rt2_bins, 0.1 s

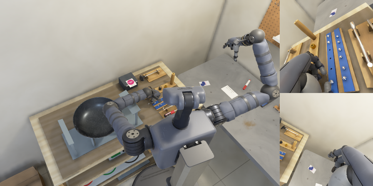R 373 -483 561, 0 0 -100, 100 0 0, 72, tips 15 -12 123, 15 106 124, 6 44 74, -10 40 66, -21 39 59. L 528 -108 50, 0 0 -100, -52 85 0, 9, tips 18 -30 106, 18 -65 108, 6 -44 74, -10 -40 66, -21 -39 60. Base. Camera -411 393 1478, 58 -23 -78, -35 -94 2

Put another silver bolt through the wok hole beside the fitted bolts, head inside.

0 128 128 128 128 128 128 65 128 128 128 128 128 128 128 128 128 128 128 128 128 128 128 128 128 123 129 128 128 230 128 128 128 128 128 128 128 128 128 128 128 128 128 128 128 128 128 128
